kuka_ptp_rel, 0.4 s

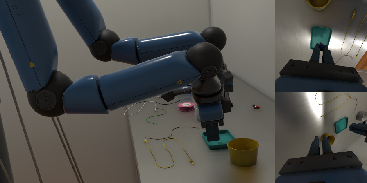R joints 3 4 99 27 -96 8, 491 -133 119, 13 45 -88, 7 88 46, 14. L joints -15 21 75 1 -96 106, 548 81 85, 0 -2 -100, -100 0 0, 14. Torso joints 832. Base. Camera 320 -1001 473, 0 97 -26, 99 -3 -10

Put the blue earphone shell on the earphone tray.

R: PTP_REL {A1 0.33, A2 0.06, A3 -0.19, A4 0.16, A5 -0.04, A6 -0.30}
L: PTP_REL {A1 -0.57, A2 1.17, A3 -7.03, A4 -0.12, A5 5.82, A6 0.46}
L: GRIP(0.0)
SET_base({forward 0.0, left 0.4, turn_left -0.01})
